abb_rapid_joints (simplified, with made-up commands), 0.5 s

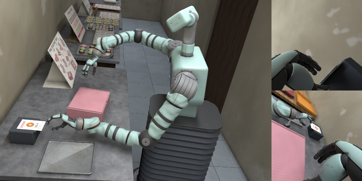R joints 84 58 -72 94 108 -51 7, 562 -92 998, 6 9 -99, 53 84 11, 50, tips 13 8 105, 17 70 106, 3 71 105. L joints 25 14 -10 78 -75 -39 109, 654 286 878, 83 28 -47, -45 -15 -88, 35, tips 13 -16 105, 18 -63 106, 3 -63 105. Torso joints 248. Base. Camera 255 1302 1676, 1 -88 -47, -99 -8 13
T_ROB_R: MoveAbsJ [83.6,58.0,-71.8,94.1,108.4,-50.6,7.2], v10, fine, tool0;
T_ROB_R: g_MoveTo 50.1;
T_ROB_R: Set_thumb [12.7,7.8,104.9];
T_ROB_R: Set_index [17.4,70.3,105.7];
T_ROB_R: Set_middle [3.1,70.7,105.1];
T_ROB_L: MoveAbsJ [25.4,14.1,-10.3,77.7,-75.1,-38.7,108.9], v10, fine, tool0;
T_ROB_L: g_MoveTo 34.8;
T_ROB_L: Set_thumb [12.9,-15.7,104.8];
T_ROB_L: Set_index [17.7,-62.9,105.6];
T_ROB_L: Set_middle [3.3,-63.3,105.1];
Set_torso [247.5];
Set_base [0.0,0.0,0.0];

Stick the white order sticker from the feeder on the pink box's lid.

T_ROB_R: MoveAbsJ [83.6,58.1,-71.8,94.3,108.3,-50.6,7.4], v10, fine, tool0;
T_ROB_R: g_MoveTo 34.7;
T_ROB_R: Set_thumb [12.8,14.2,104.9];
T_ROB_R: Set_index [17.4,61.7,105.7];
T_ROB_R: Set_middle [3.1,61.2,105.1];
T_ROB_L: MoveAbsJ [33.3,15.4,-10.6,66.0,-79.0,-38.2,116.4], v100, fine, tool0;
T_ROB_L: g_MoveTo 14.6;
T_ROB_L: Set_thumb [13.0,-25.5,104.9];
T_ROB_L: Set_index [17.7,-51.8,105.7];
T_ROB_L: Set_middle [3.3,-53.7,105.1];
Set_base [0.0,0.1,0.0];
